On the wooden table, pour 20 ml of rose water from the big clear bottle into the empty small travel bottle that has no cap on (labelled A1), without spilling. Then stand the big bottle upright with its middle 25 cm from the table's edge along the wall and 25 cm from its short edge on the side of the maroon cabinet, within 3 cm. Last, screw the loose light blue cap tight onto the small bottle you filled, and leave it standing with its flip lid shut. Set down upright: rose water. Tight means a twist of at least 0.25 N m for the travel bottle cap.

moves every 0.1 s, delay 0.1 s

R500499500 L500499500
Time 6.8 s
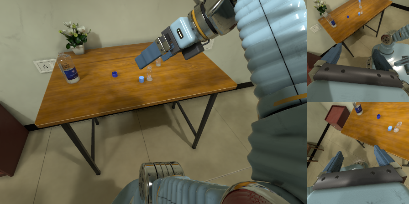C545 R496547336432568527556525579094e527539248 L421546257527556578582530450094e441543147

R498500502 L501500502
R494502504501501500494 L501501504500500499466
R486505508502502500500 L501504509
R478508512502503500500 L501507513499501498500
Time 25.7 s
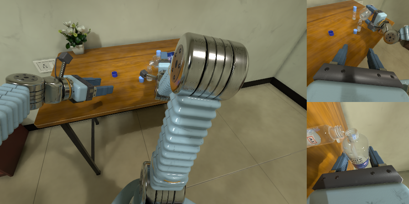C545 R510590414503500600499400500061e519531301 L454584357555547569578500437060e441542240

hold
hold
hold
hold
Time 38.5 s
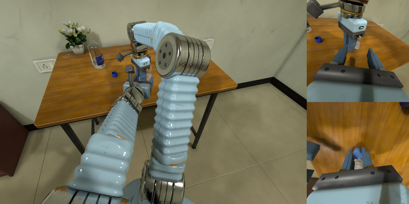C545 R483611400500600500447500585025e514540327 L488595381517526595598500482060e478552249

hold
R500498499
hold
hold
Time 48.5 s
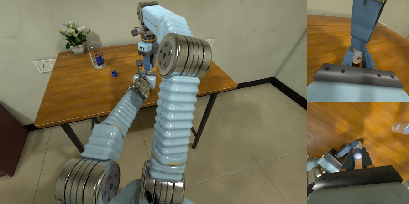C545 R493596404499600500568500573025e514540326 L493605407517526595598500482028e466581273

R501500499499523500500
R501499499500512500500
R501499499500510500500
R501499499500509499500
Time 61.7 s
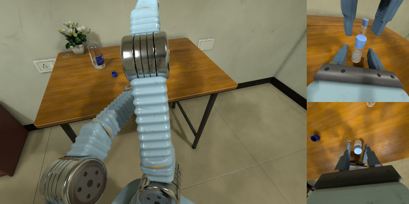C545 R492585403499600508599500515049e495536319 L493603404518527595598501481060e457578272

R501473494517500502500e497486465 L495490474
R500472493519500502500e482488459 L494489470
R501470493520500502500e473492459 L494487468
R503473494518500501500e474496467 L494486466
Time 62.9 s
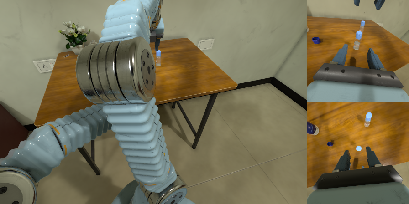C545 R493571401495590543599499514049e485531298 L489596383518527595598500481060e439560260

hold
hold
L500499500
hold
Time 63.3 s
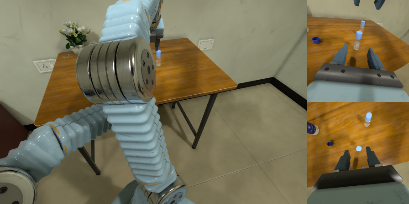C545 R493571401495590543599499514049e485531298 L489596383518527595598500481060e439560260

hold
hold
hold
hold
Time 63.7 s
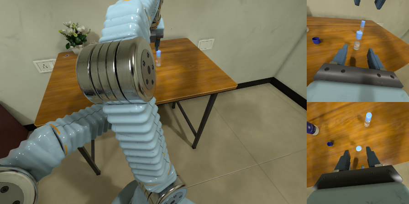C545 R493571401495590542599499514049e485531298 L489596384518527595598500481060e439560260

hold
hold
hold
hold
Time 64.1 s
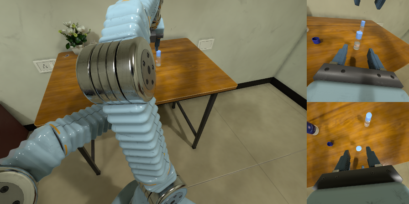C545 R493571401495590542599499514049e485531298 L489596383518527595598500481060e439560260

hold
hold
hold
hold
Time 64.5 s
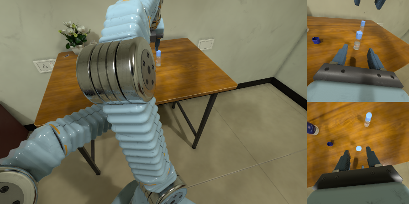C545 R493571401495590542599499514049e485531298 L489596383518527595598500481060e439560260

hold
hold
hold
hold
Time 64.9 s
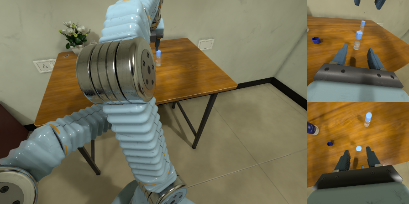C545 R493571401495590542599499514049e485531298 L489596383518527595598500481060e439560260

done
